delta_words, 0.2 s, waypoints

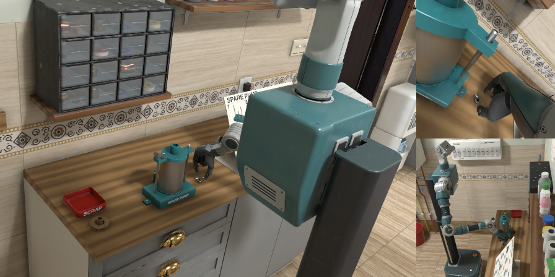R 104 826 1292, 0 100 1, -68 -1 73, 20, tips 15 22 124, 15 71 126, 7 44 74, -10 40 66, -21 40 59. Base. Camera 1721, 7 47 88, 99 -15 0

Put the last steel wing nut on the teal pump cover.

R left 1 down 1 away 1 tipaway 0 open 1i500500500m500500500r500500500l500500500 B500500500
